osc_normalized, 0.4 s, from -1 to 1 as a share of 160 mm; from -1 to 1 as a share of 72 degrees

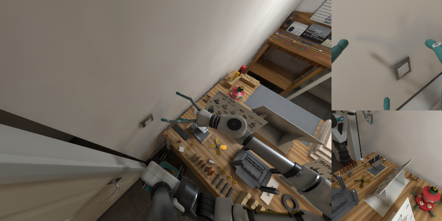R 345 145 485, -2 90 -43, -78 -28 -55, 175, tips 0 -96 200, 83 48 200, -83 48 200. Base. Camera 83 27 1024, 39 26 -88, 54 -84 0

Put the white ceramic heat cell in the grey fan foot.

[-0.344, -0.227, -0.340, -0.248, -0.101, 0.244, -1.00, 0.000, 0.000, 0.000, 0.000, 0.000, 0.000, 0.000, 0.000, 0.000, 0.000, 0.000, 0.000]
